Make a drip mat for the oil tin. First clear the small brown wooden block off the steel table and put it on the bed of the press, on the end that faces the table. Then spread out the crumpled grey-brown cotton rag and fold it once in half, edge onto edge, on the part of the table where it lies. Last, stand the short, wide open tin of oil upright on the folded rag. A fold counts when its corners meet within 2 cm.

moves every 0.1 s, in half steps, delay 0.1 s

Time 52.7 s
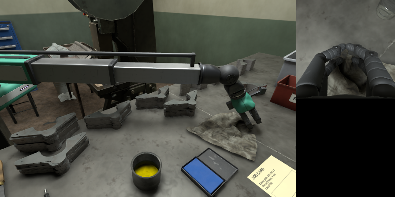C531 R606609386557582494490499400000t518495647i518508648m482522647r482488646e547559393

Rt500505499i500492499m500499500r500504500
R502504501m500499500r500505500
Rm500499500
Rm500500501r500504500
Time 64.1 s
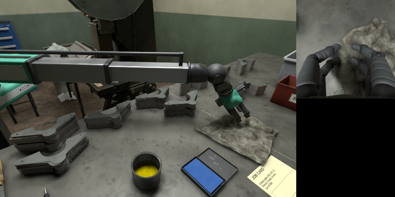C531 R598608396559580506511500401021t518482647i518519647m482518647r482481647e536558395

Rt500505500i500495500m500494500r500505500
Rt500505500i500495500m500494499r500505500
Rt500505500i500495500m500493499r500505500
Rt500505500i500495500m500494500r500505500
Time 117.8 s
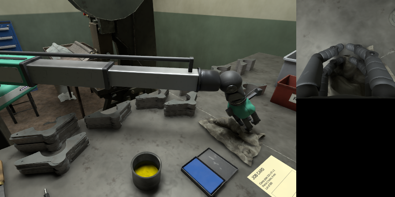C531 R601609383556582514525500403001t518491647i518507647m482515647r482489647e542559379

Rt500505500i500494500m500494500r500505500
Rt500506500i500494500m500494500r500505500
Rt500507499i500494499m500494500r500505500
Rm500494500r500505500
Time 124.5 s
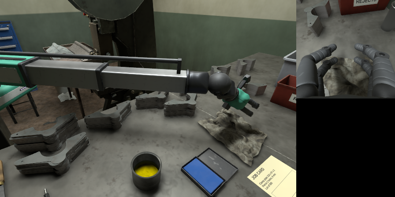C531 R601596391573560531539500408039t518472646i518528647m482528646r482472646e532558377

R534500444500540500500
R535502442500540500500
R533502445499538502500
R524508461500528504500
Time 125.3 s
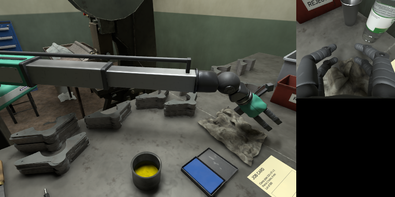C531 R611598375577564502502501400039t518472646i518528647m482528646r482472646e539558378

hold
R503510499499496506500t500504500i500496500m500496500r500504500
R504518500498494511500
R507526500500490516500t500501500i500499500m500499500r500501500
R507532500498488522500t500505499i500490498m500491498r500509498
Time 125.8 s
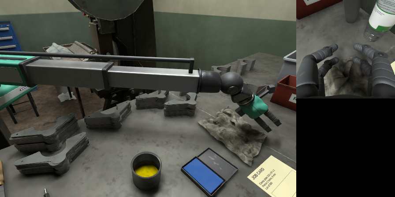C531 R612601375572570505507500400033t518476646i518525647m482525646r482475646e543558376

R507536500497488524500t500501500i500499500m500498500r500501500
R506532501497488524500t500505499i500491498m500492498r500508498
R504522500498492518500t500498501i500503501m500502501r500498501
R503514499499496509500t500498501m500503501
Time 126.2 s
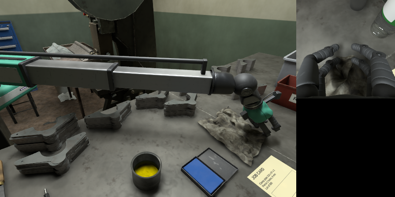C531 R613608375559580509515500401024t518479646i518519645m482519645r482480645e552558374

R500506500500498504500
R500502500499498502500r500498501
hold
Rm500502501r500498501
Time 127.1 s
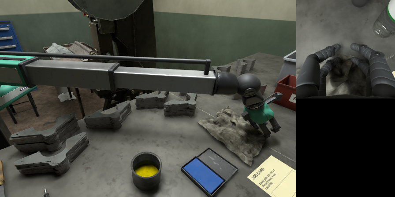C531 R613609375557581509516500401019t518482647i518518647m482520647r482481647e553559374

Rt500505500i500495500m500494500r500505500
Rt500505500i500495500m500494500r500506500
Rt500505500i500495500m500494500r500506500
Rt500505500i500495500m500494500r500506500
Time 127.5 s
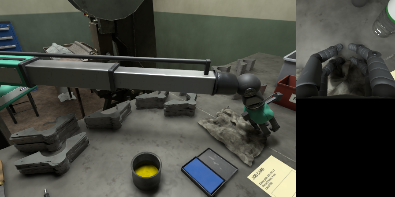C531 R613608375557581509516499401007t518489647i518512647m482517647r482487647e553559374

Rt500505500i500495500m500493499r500506500
Rt500505500i500495500m500493499r500506500
Rt500505500i500494500m500493500r500506500
Rt500505500i500494500m500495500r500505500
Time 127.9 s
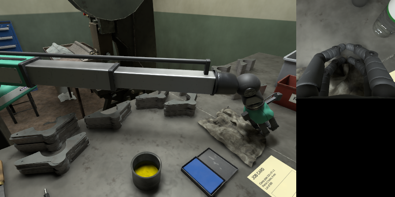C531 R613609375557581509516500401000t518494647i518508647m482510647r482493647e553559374

Rt500506500i500493499m500495500r500505500
Rm500494500r500506500
Ri500493498
Rm500493499r500505499
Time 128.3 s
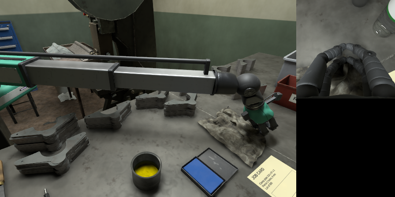C531 R612608375557581509516500401000t518496649i518508649m482508648r482496648e553559374

Rm500492499
Rt500511494i500484492m500487494r500513494
Rt500520489i500472484m500476486r500525485
Rt500528482i500461473m500465475r500536474
R503500499501500498500t500528482i500459471m500463474r500538473
R503494499501500494500t500528482
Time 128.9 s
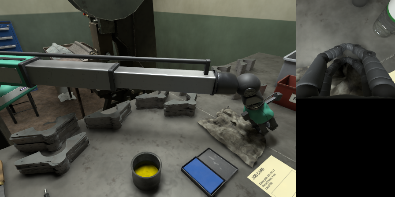C531 R613608375558581510516500401000t518498647i518507649m482506647r482497647e553559374

R503484499503502488500
R504472498503506480500r500537473
R507468497502510478500
R509476496502522482500
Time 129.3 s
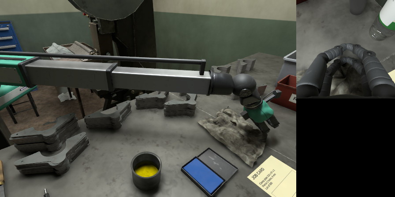C531 R614604374568573508512500401000t518498647i518507649m482506647r482497647e548559374

R511486497502532489500
R515492498500534496500t500498499i500498498m500499499r500498499
R516496496499536497500t500497499m500500499
R514498497498536499500t500497499i500499498m500500499r500498499
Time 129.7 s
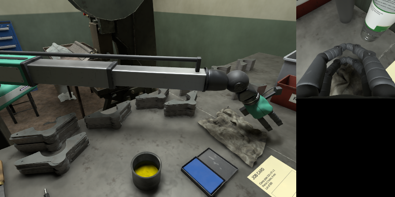C531 R617601373571570491487500401000t518495647i518507648m482507647r482494647e549559383

R514500497500536500500t500504497i500492496m500493497r500507497
R516502496502538501500t500504498i500493497m500493498r500506498
R518504497501534503500t500505498i500492497m500492497r500508497
R515506498501522503500t500504498i500494497m500494497r500505497
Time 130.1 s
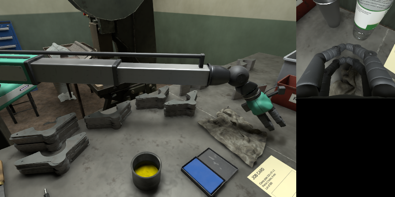C531 R620602372566570472461500408000t518494646i518506647m482506647r482494647e555559392

R510508495502510504500t500503498
hold
Ri500495498m500495498r500505498
R500500500500500500500
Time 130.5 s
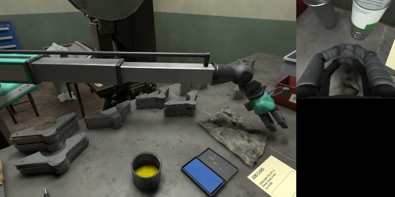C531 R622603371563572470456500410000t518494646i518506647m482506646r482494646e558559392

Rm500496498
hold
Rr500505498
R498500503500496500500t500503499
R490498508498490499500
R484496511499484497500
R479494515498478496500i500496498
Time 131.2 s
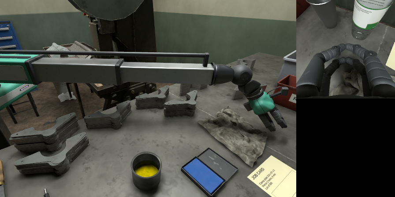C531 R620602372565571473461500408000t518494646i518506647m482506646r482494646e555559392

R475494518498474496500t500503498r500504498
R474494519500474496500m500496498
R479494515500478496500
R486496512499484497500t500502499
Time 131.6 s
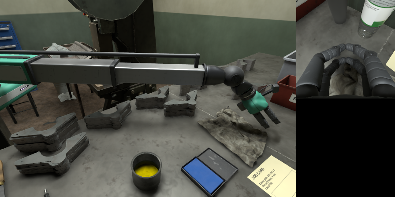C531 R615601377571569485479500402000t518494646i518506647m482506646r482494646e546559389

R493498507499492497500
hold
hold
hold
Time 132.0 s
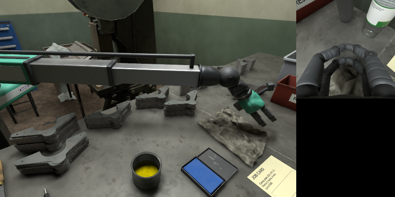C531 R614600378572568489484500401000t518494646i518506647m482507646r482494646e545559388

R500506500e498506499
R500520500e498520499
R500532500e501532498
R500534500m500497498e501534498
R500524500e501524498
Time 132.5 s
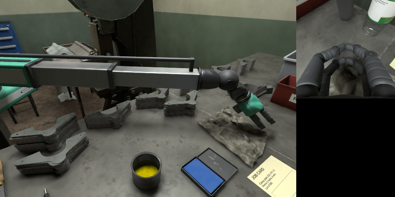C531 R614605378573568489484500401000t518494646i518506647m482507646r482494646e544564388

R500510500
Rt500514495i500483492m500486493r500517492
Rt500523489i500470482m500473484r500529483
R500500500500498500500t500528484i500463474m500465477r500536475
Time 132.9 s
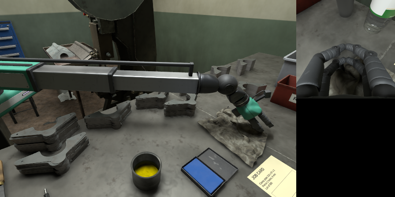C531 R614607378573568489484500401000t518495646i518506646m482507645r482496645e545566388

Rt500527484i500462474r500535476
R500502500m500465477r500535476
R500504500501500503500t500526484i500461474
R500506500t500526484r500536476
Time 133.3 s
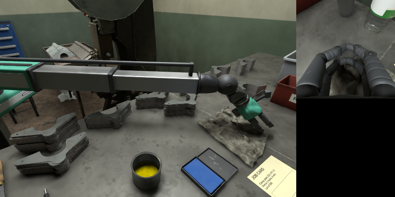C531 R614607378572568489485500401000t518498646i518507647m482506645r482497645e545566388

Rm500464477
Ri500460473r500536475
Rt500527484m500463476
hold
Rt500527483r500536474
R502502501500500500500i500459472
hold
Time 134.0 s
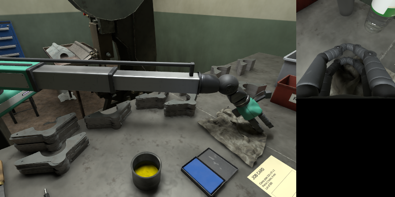C531 R614608378572569489485500401000t518498647i518507648m482507646r482497646e545566388

hold
hold
hold
R498502499500500500500
hold
hold
hold
hold
hold
hold
R500502500500500500500
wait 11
R505502496
R511502493
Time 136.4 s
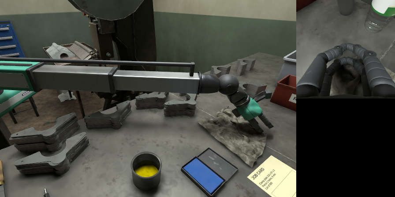C531 R614608378571570490485500401000t518498647i518507648m482507646r482497646e546566387

R515502491
R519502488
R523502486
R524502487
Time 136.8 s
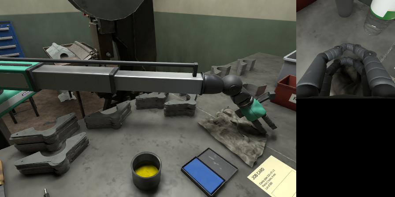C531 R617608376571570490485500401000t518498647i518507648m482506646r482497646e550566385

R523502486
R523502486
R523502486500500500500
R523502486
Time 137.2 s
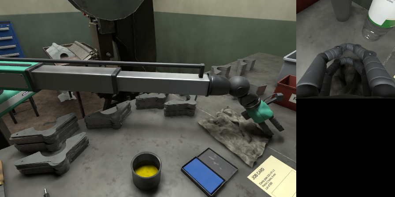C531 R622608373571570490485500401000t518498647i518507648m482506646r482497646e554566383

R519502488
R512502491
R508502495
hold
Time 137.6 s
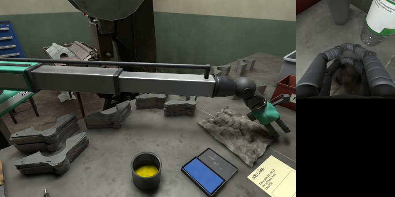C531 R625608371571570490485500401000t518498647i518507648m482506646r482497646e557566381

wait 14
R503500499
R503488499e502486501
R503472499e502470501
R500462500e500462500
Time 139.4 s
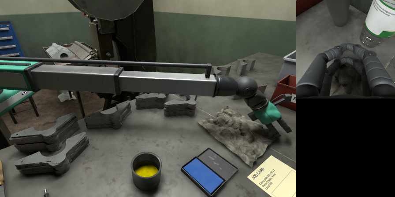C531 R626606371571570489485500401000t518498647i518507648m482507646r482497646e557563381

R500470500e500470500
R500486500e500486500
Rt500499499i500496498m500497499r500500499
Rt500497500i500497499m500498500r500499500
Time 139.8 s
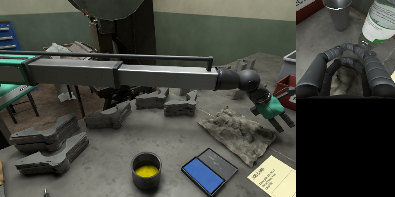C531 R626602371571570490485500401000t518497647i518507648m482507647r482497647e557559381

Rt500499499i500496498m500497499r500500499
Rt500502498i500494497m500495498r500504498
Rt500504497m500494497r500505497
R496498500t500504498i500494497
R478492505499498495500
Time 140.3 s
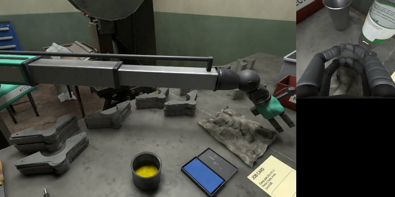C531 R625602371571570490485500401000t518494646i518506647m482507647r482494646e557559381

R453484511499496490500
R427480519498492487500t500503499
R412480521498488487500t500503498
R404486523500486493500
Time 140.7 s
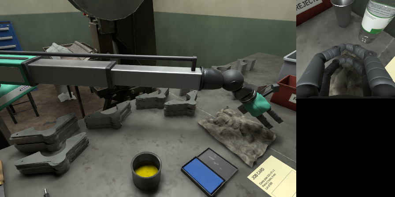C531 R611597375577563493491500400000t518494646i518506647m482506646r482494646e538559383

R401494524499484497500i500495498
R403500525500484500500m500496498
R403500525500484500500t500503499r500504498
R403500525500484500500
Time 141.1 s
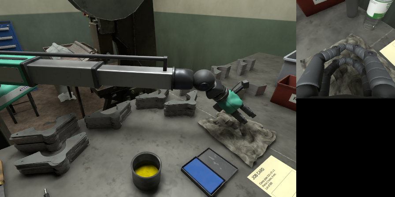C531 R589597381579562502503500400000t518494646i518506647m482507646r482494646e516559383

R404500523502484501500i500496498
R404502523502484501500
R407506523500484504500t500503498
R426520521497488512500
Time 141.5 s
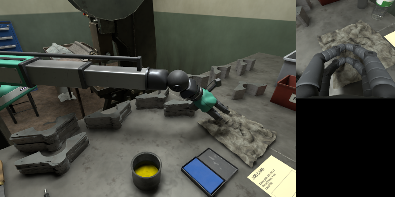C531 R567597386577563512515500401000t518494646i518506647m482507646r482494646e495559383

R450534516496490521500
R476534509495494523500t500502499
R495526501497498517500m500496498
R502514501498500511500
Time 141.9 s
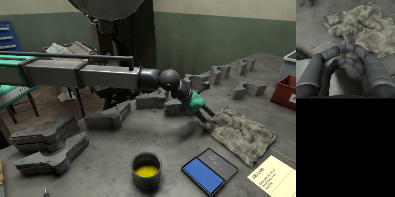C531 R560604388567573514520500402000t518493646i518506647m482507646r482494646e494559385

hold
hold
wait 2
R503510499499500506500
R504518500498500515500r500503498
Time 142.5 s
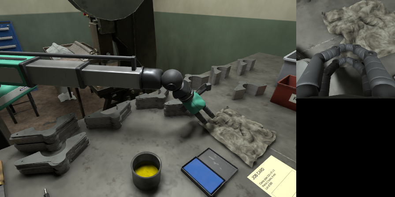C531 R560605388564576513520500402000t518493646i518506647m482507646r482494646e496559385

R504518500498500515500m500497498
R503512499496500510500
R500508500
hold
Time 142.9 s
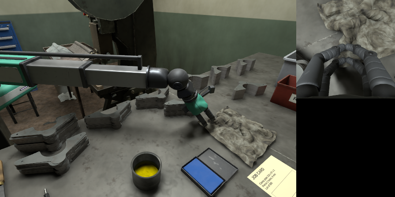C531 R560608388558581511520500402000t518493646i518506647m482507646r482494646e500559386

hold
Ri500497498
hold
Rt500502499
R502502501501500503500
hold
R500500500t500507499i500493499m500496499r500507499
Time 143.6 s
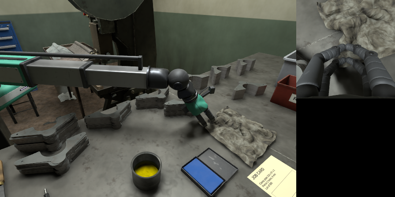C531 R561609389557581512520500402000t518494646i518507646m482507646r482494645e501559386

Rt500516494i500480491m500483492r500520491
Rt500524487i500467480m500470482r500532481
Rt500527483i500461473m500465476r500536475
Rm500465476
Rt500527484m500464477r500535476
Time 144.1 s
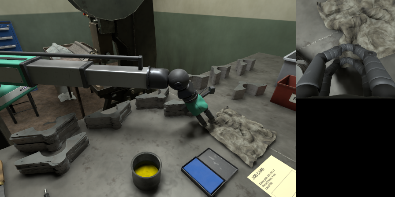C531 R560609389557581512520500402000t518498646i518507648m482506646r482497646e501559386

Rr500535476
Rr500536475
Ri500460473m500464476
Rt500527484
Rm500463476
Ri500459472
Rt500526483
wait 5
R495502497
R488502493
R478502489r500537474
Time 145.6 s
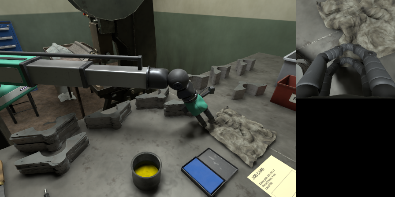C531 R559609388557581512520500402000t518499647i518508648m482506646r482497646e500559385

R475502487
R472502485
R471502487
R472502488
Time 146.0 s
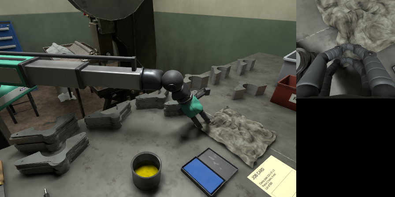C531 R553609385557581512520500402000t518499647i518508648m482506646r482497646e494559383

R475502487
R478502489
R484502492
R491502495
